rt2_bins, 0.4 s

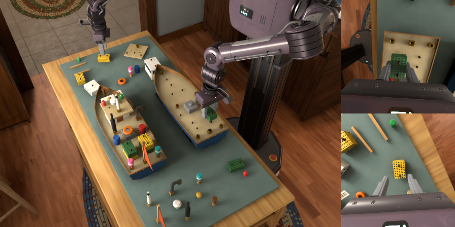R 462 -609 82, 0 1 -100, -69 -72 -1, 49. L 440 64 126, 1 0 -100, 97 -23 1, 35. Base. Camera 1167 612 1135, -46 -48 -75, -72 70 -1

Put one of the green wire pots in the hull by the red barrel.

0 128 122 127 129 129 130 140 126 128 128 128 128 124 193 128 128 128
